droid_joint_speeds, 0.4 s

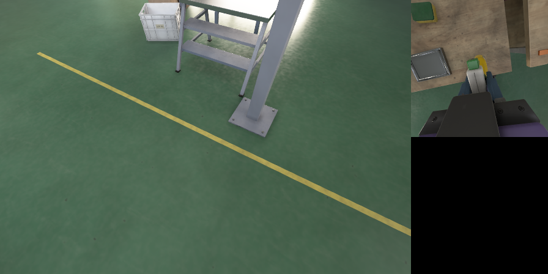R joints -3 12 2 10 -3 31 0, 641 -1 1141, 17 0 -99, 0 -100 0, 32. Torso joints 6. Base. Camera -1921 2610 1442, -31 43 -85, 83 55 -3

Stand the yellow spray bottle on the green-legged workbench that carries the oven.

[0.00, 0.00, 0.00, 0.00, 0.00, 0.00, 0.00, 1.00, 0.000, 0.088, -0.111, 0.052]
